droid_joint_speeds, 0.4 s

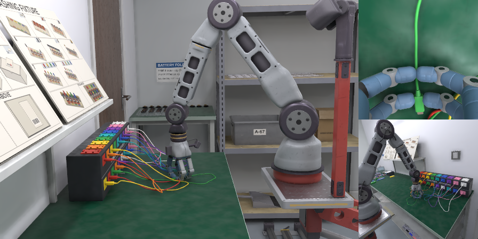R joints 14 29 129 -3 22 -133, 684 -102 -3, -2 -1 -100, -52 85 0, 0, tips 19 -9 130, 18 5 130, -18 13 129, -18 -13 129. Torso joints 403. Base. Camera 656 1373 476, 2 -99 -17, -100 -1 -2

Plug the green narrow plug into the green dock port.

[0.00, 0.00, 0.00, 0.00, 0.00, 0.00, 1.00, 0.000, 0.027, -0.024, 0.000, -0.039, -0.039, 0.000, -0.042, -0.036, 0.000, 0.041, -0.036, 0.000, 0.000, 0.000, 0.000]
